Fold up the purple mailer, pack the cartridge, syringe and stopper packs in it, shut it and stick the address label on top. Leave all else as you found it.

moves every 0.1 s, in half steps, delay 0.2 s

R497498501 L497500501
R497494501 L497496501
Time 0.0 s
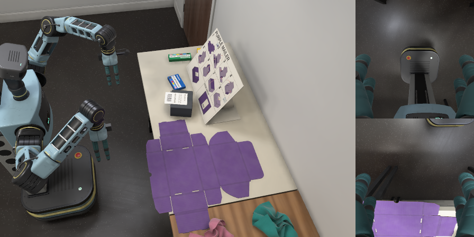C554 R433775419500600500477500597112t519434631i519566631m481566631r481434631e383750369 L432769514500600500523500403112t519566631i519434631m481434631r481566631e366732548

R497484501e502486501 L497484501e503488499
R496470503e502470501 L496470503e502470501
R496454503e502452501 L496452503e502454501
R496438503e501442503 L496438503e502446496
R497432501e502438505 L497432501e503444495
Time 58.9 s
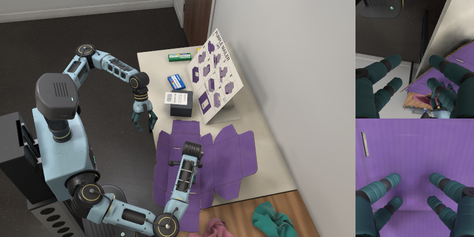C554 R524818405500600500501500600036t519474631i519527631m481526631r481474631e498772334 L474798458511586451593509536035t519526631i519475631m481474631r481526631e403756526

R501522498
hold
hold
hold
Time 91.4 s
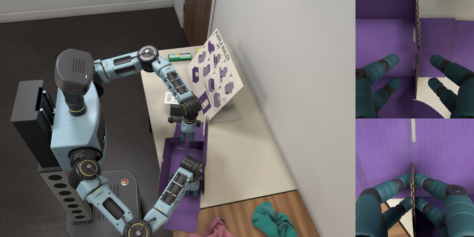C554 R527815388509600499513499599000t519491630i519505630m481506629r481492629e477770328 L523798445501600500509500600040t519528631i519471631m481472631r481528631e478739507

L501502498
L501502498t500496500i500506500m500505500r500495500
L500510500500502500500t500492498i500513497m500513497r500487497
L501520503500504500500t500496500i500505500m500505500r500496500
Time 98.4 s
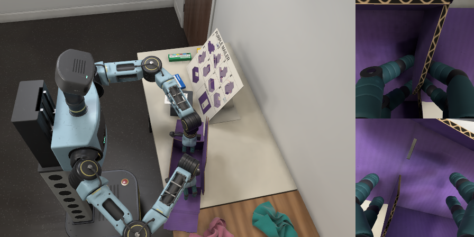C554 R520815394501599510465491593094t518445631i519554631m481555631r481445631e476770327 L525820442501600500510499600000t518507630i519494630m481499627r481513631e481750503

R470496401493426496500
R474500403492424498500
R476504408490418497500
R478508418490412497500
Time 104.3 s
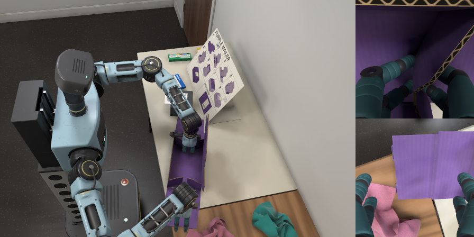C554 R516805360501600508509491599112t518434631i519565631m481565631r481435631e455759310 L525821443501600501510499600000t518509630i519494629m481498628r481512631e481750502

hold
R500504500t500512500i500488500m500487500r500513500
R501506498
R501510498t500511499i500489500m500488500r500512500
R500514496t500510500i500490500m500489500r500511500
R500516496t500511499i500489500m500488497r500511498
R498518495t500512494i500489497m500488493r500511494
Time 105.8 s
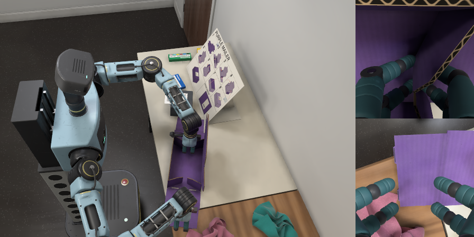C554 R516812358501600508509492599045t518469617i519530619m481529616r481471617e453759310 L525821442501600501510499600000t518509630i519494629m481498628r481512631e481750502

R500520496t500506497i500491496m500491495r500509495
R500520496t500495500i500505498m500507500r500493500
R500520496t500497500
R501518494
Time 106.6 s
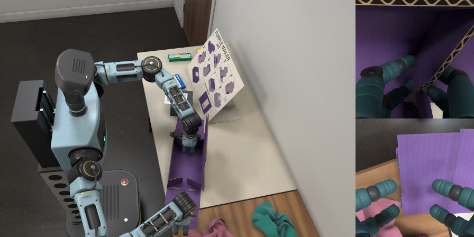C554 R516818356501600508509492599039t518472612i519528612m481527612r481472612e452760309 L525821442501600501510499600000t518509630i519494629m481498628r481512631e481750502

R500518496
R500516496
R500514496
hold
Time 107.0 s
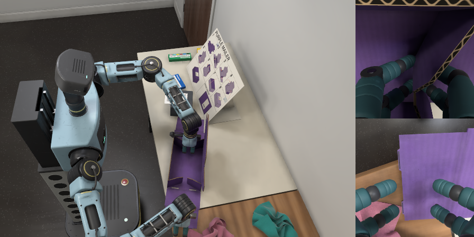C554 R516821356501600509509491599039t519472612i519528612m481528612r481472612e452760309 L525821442501600501510499600000t518509630i519494629m481498628r481512631e481750502

R499506497
hold
hold
hold
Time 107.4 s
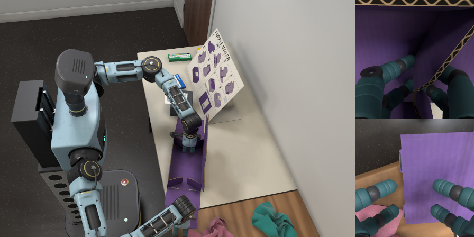C554 R516822355501600509509491599039t519472612i519528612m481528612r481472612e452760309 L525821442501600501510499600000t518509630i519494629m481498628r481512631e481750502

R500506500
R501512503
R500520504
R501522507
R503516512
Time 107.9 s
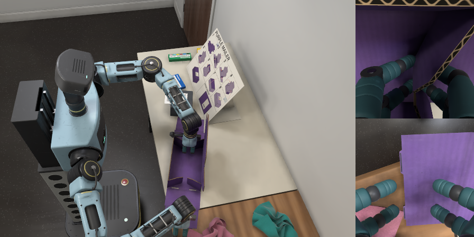C554 R516823355501600508509492599039t519472612i519528612m481528612r481472612e452760309 L525821442501600501510499600000t518509630i519494629m481498628r481512631e481750502

R503510517
R502506519
R503506517502502501500e510498503
R500504513504500500500t500499501e505498503
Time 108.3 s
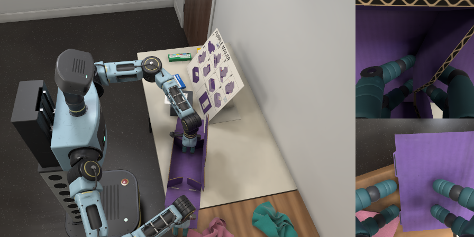C554 R516825357501600508509492599039t518472612i519528612m481528612r481472612e453762310 L525821442501600501510499600000t518509630i519494629m481498628r481512631e481750502

R500502509506500501500r500499501e502498501
R500498509512500499500e491494496
R501492507517500497500
R501486507523500498500
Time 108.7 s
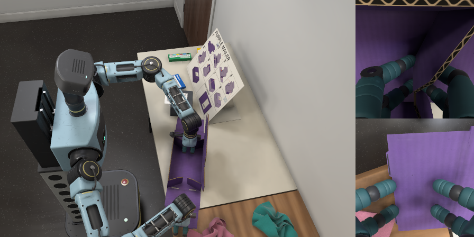C554 R516825358501600509510491599040t518472613i519528612m481528612r481472613e454761310 L525821442501600501510499600000t518509630i519494629m481498628r481512631e481750502

R501480507526500497500r500501499
R501476507530500497500
R500470509535500497500t500501499r500502498
R501462512539500497500t500502498
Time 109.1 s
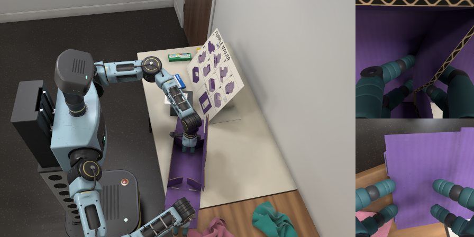C554 R516823359502598519510481598041t519471613i519528612m481528612r481470614e451759309 L525821442501600501510499600000t518509630i519494629m481498628r481512631e481750502

R502456514542500496500t500503499i500497499m500497499r500504499
R503452521547500494500t500504499i500494498m500494498r500506498
R503450526554500495500
R503450535556500494500
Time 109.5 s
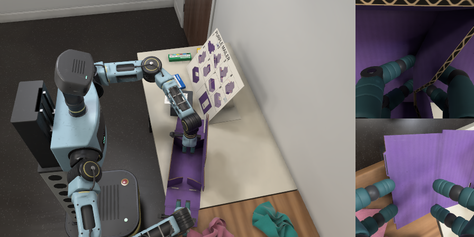C554 R516817359504592538510462592041t519470614i519528612m481528612r481470614e446755307 L525821442501600501510499600000t518509631i519494629m481498628r481512631e481750502

R505452540556500494500
R505462536545500495500t500504498r500507498
R503474517t500502500i500501501m500501501r500503500
R500494487501500498500t500499501i500502501m500503501r500500501
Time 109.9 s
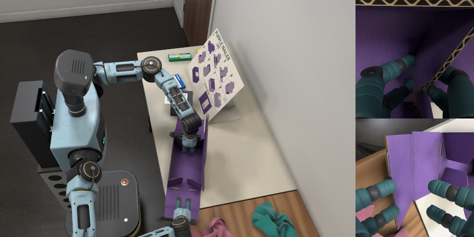C554 R516808363506578563508437577033t519473612i519522610m481522610r481473611e442752306 L525821442501600501510499600000t518509631i519494629m481498628r481513631e481750502

R498508459479500501500t500498501i500503501r500498501
R496518449470500503500t500497501i500505501m500505501r500495501
R496522458471500504500m500504501r500496501
R497518474481500502500m500503501
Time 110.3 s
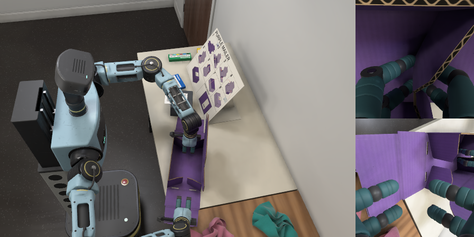C554 R517806363507573568507432573033t519474612i519524611m481524611r481476611e441751306 L525821442501600501510499600000t518509630i519494629m481498628r481512631e481750502

hold
hold
hold
hold
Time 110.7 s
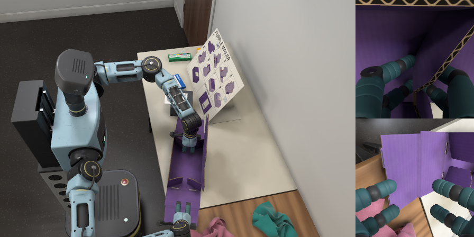C554 R516809357506581558508442581039t519472612i519527612m481527612r481472612e440751306 L525821442501600501510499600000t518509631i519494629m481498628r481512631e481750502

R499516493495500502500
R497534488490500502500
R497554492
R499564502
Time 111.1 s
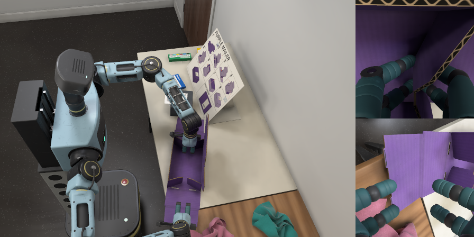C554 R516810356505582556508443582039t519472612i519528612m481528612r481472612e440751306 L525821442501600501510499600000t518509631i519494629m481498628r481512631e481750502

R501554521503500499500
R503536535507500499500
R503518548512500499500
R505504558514500498500
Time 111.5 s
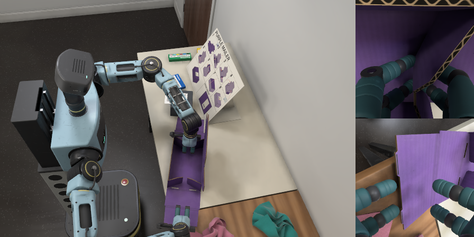C554 R516819357505583555508445583039t519472612i519528612m481528612r481472612e442753306 L525821442501600501510499600000t518509631i519494629m481498628r481512631e481750502

R505494563516500499500
R506486561519500498500
R505476549519500498500
R504466538521500497500
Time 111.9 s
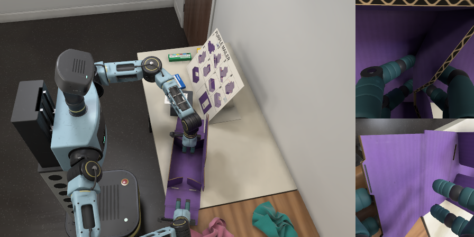C554 R517820366505579561508438578039t519472612i519528612m481528612r481472612e445755307 L525821442501600501510499600000t518509631i519494629m481498628r481512631e481750502

R504456529521500497500
R503450526521500499500
R503444530519500498500
R504440538516500499500
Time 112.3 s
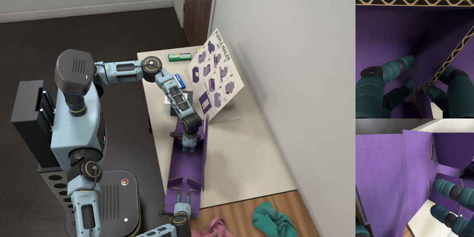C554 R517814373507571570507430571039t519472612i519528612m481528612r481472612e445756307 L525821442501600501510499600000t518509631i519494629m481498628r481512631e481750502

R506436547514500498500
R506436556514500498500
R508440566512500499500
R508444571510500498500
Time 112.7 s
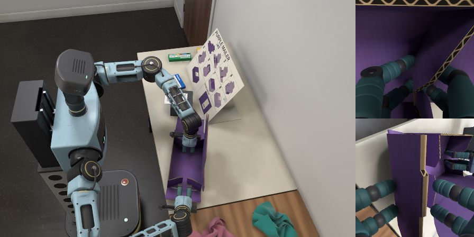C554 R518804379507565576507424565039t519472612i519528612m481528612r481472612e445755307 L525821442501600501510499600000t518509631i519494629m481498628r481512631e481750502

R509452573507500499500
R507460568
R504468542
R500472504
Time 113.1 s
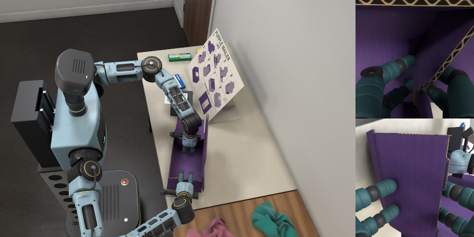C554 R519795390508561579506421561039t519472612i519528612m481528612r481472613e449757308 L525821442501600501510499600000t518509631i519494629m481498628r481512631e481750502

R496470454
R492466412
R490478384
R487494376
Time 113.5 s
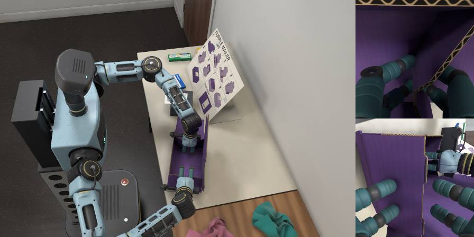C554 R519790390508561579506420560039t519472612i519528612m481528612r481472613e450757308 L525821442501600501510499600000t518509630i519494629m481498628r481512631e481750502

R489510390
R491518413
R494516448
R497510474
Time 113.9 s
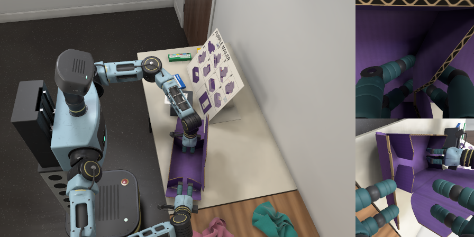C554 R517788371508560580506420560039t519472612i519528612m481528612r481472612e441750306 L525821442501600501510499600000t518509631i519494629m481498628r481512631e481750502

hold
hold
hold
hold
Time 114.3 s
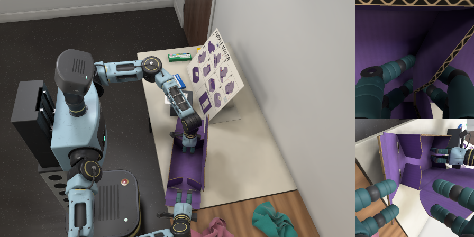C554 R517790367508560579506420560039t519472612i519528612m481528612r481472612e439748306 L525821442501600501510499600000t518509631i519494629m481498628r481512631e481750502

R498514486
R497532470
R496554449497500501500
R496570440
R496584449
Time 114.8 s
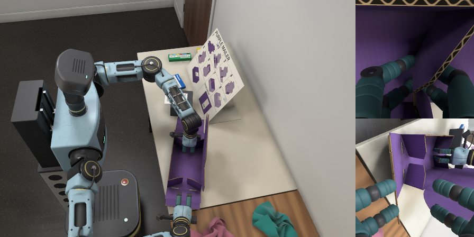C554 R517793364508560579506420560039t519472612i519528612m481528612r481472612e439748305 L525821442501600501510499600000t518509630i519494629m481498628r481512631e481750502

R497590465
R497586488
R500574509
R502548532
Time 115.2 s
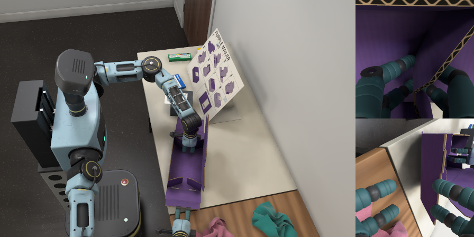C554 R516806356507561579506421560039t519472612i519528612m481528612r481472612e439750306 L525821442501600501510499600000t518509631i519494629m481498628r481512631e481750502

R504522551
R505496567
R507482577
R509472582501500498500
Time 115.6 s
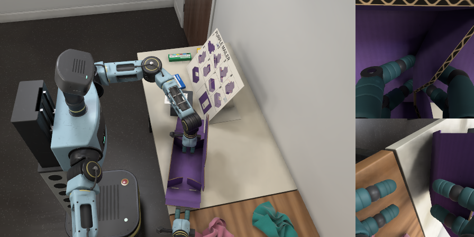C554 R516814361507561579506421561039t519472612i519528612m481528612r481472612e442753306 L525821442501600501510499600000t518509631i519494629m481498628r481512631e481750502

R510472585
R511474588503500499500 L496520498
R510482589 L496518500
R509488591498500499500 L496512507
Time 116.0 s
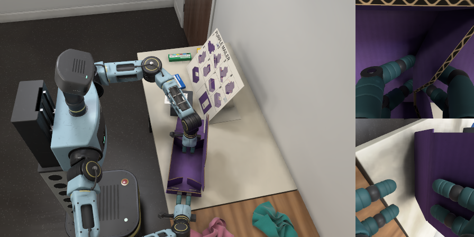C554 R518810375507561579506421561039t519472612i519528612m481528612r481472612e444755306 L525821442501600501510499600000t518509631i519494629m481498628r481512631e481750502

R509492591493500501500m500501501e542524514 L497506516
R507498581486500502500 L498500523
R503502571477500502500 L498494528
R501512552465500503500i500502502m500503502 L498492523
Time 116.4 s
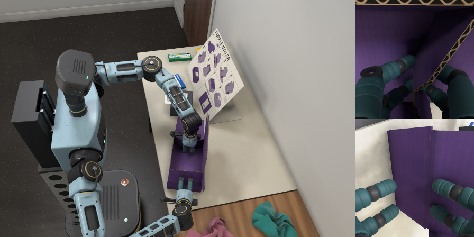C554 R519808389507562578506422562039t519472612i519527612m481527612r481472612e449759308 L525821443501600501510499600000t518508630i519494630m481497628r481512631e480750503

R499522539456500503500i500504503m500506504 L498494519
R498528523448500506500i500503502m500505504 L497496514i500517491m500514492
R498530513444500506500
R499530506442500505500m500503502
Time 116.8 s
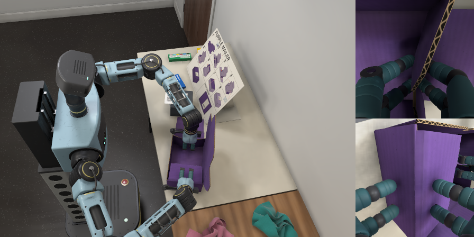C554 R520810396506576565507435575040t519472612i519528612m481528612r481472612e457762311 L525819446501600500510500600000t518507630i519493630m481496629r481510631e480749506

R500532504440500504500m500502501 Li500516492m500513493r500481491
R500534504440502504500
R500534504442502505500
R499534502444502506500m500500499
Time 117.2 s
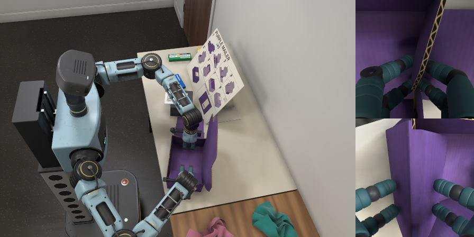C554 R520815397503592539508461592040t519472612i519529613m481530614r481472612e467764317 L525819447500600500510500600000t518507630i519493630m481496629r481510631e480749507

R497534501449500504500m500499499
R497528501458500504500
R497520501468500502500m500499499
hold
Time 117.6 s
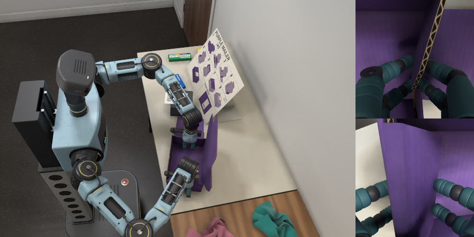C554 R520821397500600509510491599040t519472612i519529613m481529613r481472612e477766327 L525819447500600500510500600000t518507630i519493630m481496629r481510631e480749507

R497506501
R498502499496500498500
Ri500500499 Lt501490496m499514492
hold
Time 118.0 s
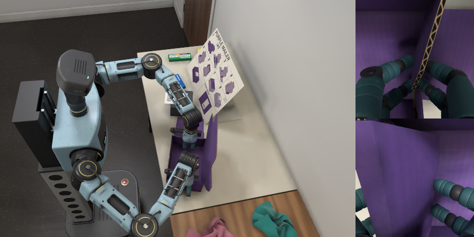C554 R520823396499600499510501599040t519472612i519529613m481528612r481472612e481767331 L525819447500600500510500600000t518507630i519493630m481496629r481510631e480749507

R499500502
R498500499t500503497i500501500r500503497 Li499517491m499514493r499481491
R497502496497500501500
R497502492i500500501
R496502489497498501500t500504499r500503498
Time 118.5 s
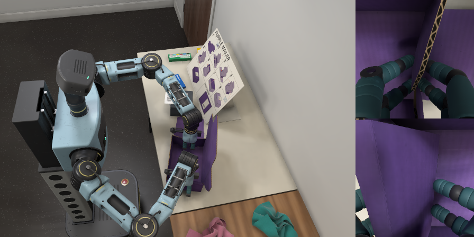C554 R520823396500600498510502599038t519474610i519528612m481528612r481474611e481767331 L525819446500600500510500600000t518507631i519493630m481496629r481510631e480749507

R497502488497498501500t500504499r500504499
R495502487t500505500r500505500
R495504487496500500500t500505500r500505500 L497504505
R496502489t500505500r500505500
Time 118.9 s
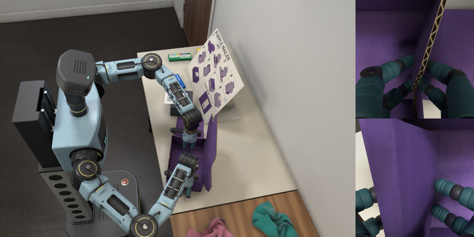C554 R520823394499600497509503600035t519478609i519529613m481528613r481477609e480767331 L525819446500600500510500600000t518507631i519493630m481496629r481510631e480749507

R497502492t500505500r500505500 Li499517491m499515492r499481491
R496502494497500501500t500505500i500499500r500505500
Rt500505500r500505500
R497502496t500505500i500499500r500505500
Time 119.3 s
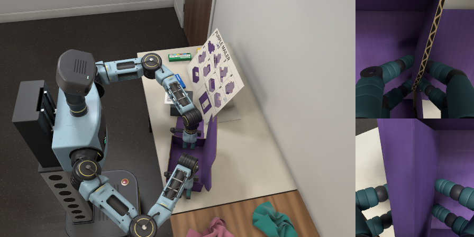C554 R520824393499600495509505599029t519484609i519530614m481529613r481482609e480767330 L525819447500600500510500600000t518507631i519493630m481496629r481510631e480749507

Rt500505500r500505500 Lt502490496i499517491m499514492r499482491
Rt500501500r500505500
Rt500499500i500499500r500503500 Li499517491m499515492r499482491
Rt500504496i500490496m500491496r500506495 Li499517491m499515492r499482491
Rt500509493i500482491m500482491r500511490 Li499517491m499515492r499482491
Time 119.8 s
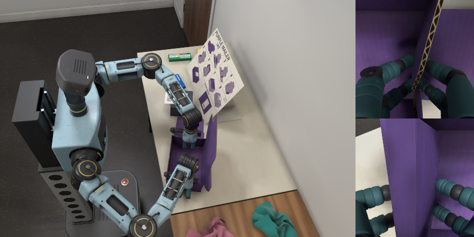C554 R519824392499600495509505599025t519489610i519530614m481529613r481488609e480767330 L525819447500600500510500600000t518507631i519493630m481496629r481510631e480749507

Rt500512490i500476486m500476486r500516485 Li499517491m499515492r499482491
Rt500510492i500479488m500479488r500515487 Li499517491m499514492r499482491
Rt500507495i500486493m500486492r500511491 Li499517491m499514492r499482491
Rt500511496i500492492r500514491 Li499517491m499514492r499482491
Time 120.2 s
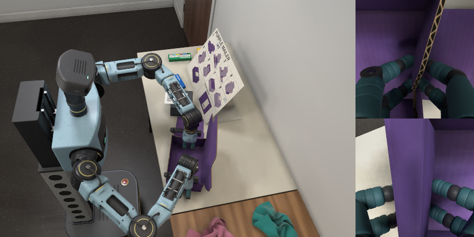C554 R519824392499600495509505599013t519493606i519522611m481522610r481492606e480767330 L525819447500600500510500600000t518507631i519493630m481496629r481510631e480749507

Rm500494495 Li499517491m499514492r499482491
Ri500491492 Li499517491m499514492r499482491
Ri500490491m500492494r500513490 Li499517491m499514492r499482491
Li499517491m499514492r499482491
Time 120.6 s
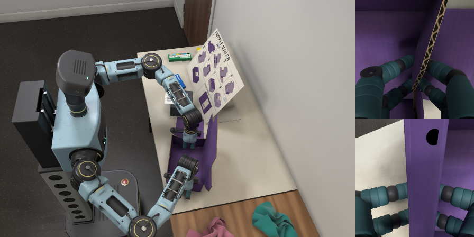C554 R519824391499600495509506599003t519497606i519517607m481517608r481497606e479767330 L525819446500600500510500600000t518507631i519493630m481496629r481510631e480749507

R498498508498500499500t500507496i500490492m500492495r500510492 Li499517491m499514492r499482491
R499498506491500500500t500505497i500493494m500495497r500508494 Li499517491m499514492r499482491
R498500504484500501500t500504498i500495495m500498499r500507495 Li499517491m499514492r499482491
R498506504481500502500t500503498i500496496m500499500r500506496 Li499517491m499515492r499482491
R497512501484500501500m500500501r500505496 Li499517491m499515492r499482491
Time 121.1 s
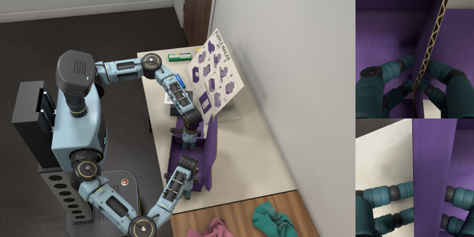C554 R519824391499600494509506599003t519498607i519517608m481517608r481497607e480767330 L525819446500600500510500600000t518507631i519493630m481496628r481510631e480749507

R498520504488500501500t500503499i500496497m500500501r500504497 Li499517491m499515492r499482491
R498526504t500502499i500496497m500500501 Li499517491m499515492r499482491
R498530504i500498500m500498498r500503498 Li499517491m499515492r499482491
R498532504i500499500 Li499517491m499515492r499482491
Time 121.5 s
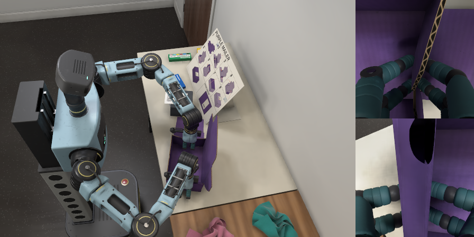C554 R519824390499599486509514599004t519498606i519518607m481519608r481497606e482767332 L525819447500600500510500600000t518507631i519493630m481496628r481510631e480749507

Li499517491m499515492r499482491
R498530504 Li499517491m499515492r499482491
Li499517491m499515492r499482491
Ri500499500r500503500 Li499517491m499515492r499482491
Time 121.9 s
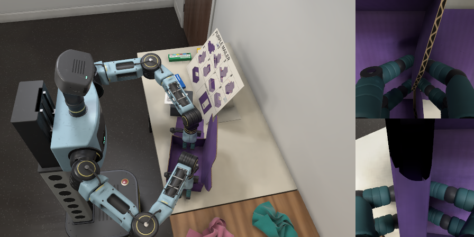C554 R519825390498599486509514599005t519497606i519519607m481519608r481497605e482767333 L525819447501600500510500600000t518507631i519493630m481496628r481510631e480749506

Rt500502500 Li499517491m499515492r499482491
Li499517491m499515492r499482491
Li499517491m499515492r498482491
Li499517491m499515492r498482491
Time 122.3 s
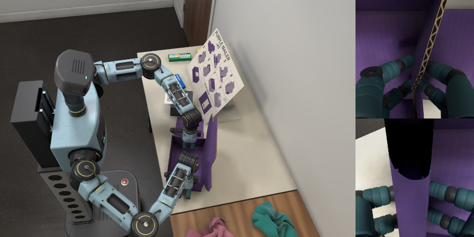C554 R519825390499599486509514599005t519497606i519519607m481519608r481497605e482767333 L525819447501600500510500600000t518507631i519493630m481496629r481510631e480749506

Rt500504497i500495497m500494496r500507496 Lt501495498i499509496m499508497r499491496
R496526503t500508494i500489493m500488492r500511491 L497504505t500501500i500501500m500501500r500501500
R496522503i500488493m500487491r500512490 L498502508t500502500i500498500m500498500r500502500
R496518503493498501500t500508494 L497502510t500504500i500496500m500496500r500504500
R499512502 L499496511t500511500i500489500m500488501r500509500
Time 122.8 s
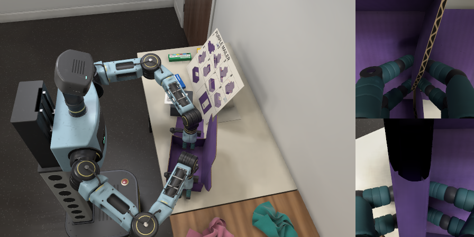C554 R519825390499599486509514599004t519498606i519518606m481518607r481497606e482767333 L525819447501600500510500600000t518507631i519492630m481495629r481511632e480749506

R499508502493498501500 L500490509t500524499i500476500m500474501r500522499
R499506502493500501500 L500478509t500522500m500476502r500519500
L500466509t500514500r500513499
R499504502 L499450511i500493500e496472507
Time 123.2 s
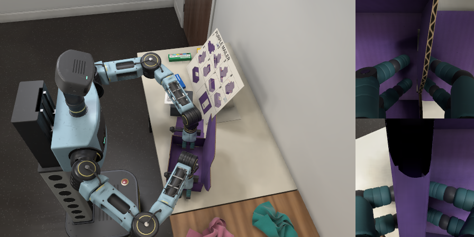C554 R519825390499599485509515598003t519498606i519518606m481518607r481498606e482767333 L525819448500600500510500600021t518519631i519482631m481485630r481520632e479749508

R498504499 L499432511e494464508
R500502491 L501420512496500500500m500498500e491460514
R502502477 L506416514490500502500
R506502461 L514420516480500504500
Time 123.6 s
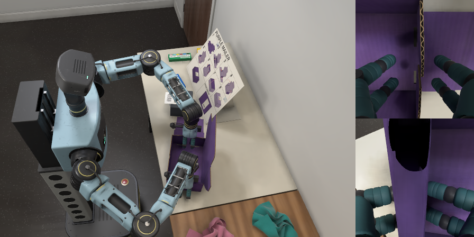C554 R520825390499599484509516598003t519498606i519518607m481518607r481498606e482767333 L525811449500600500510500600050t518533631i519467631m481468631r481533631e479745509

R507502450 L522432519469500505500
R509502444 L528444520461500503500
R510502443 L532452525456500503500
R511502441 L529462523462498504500
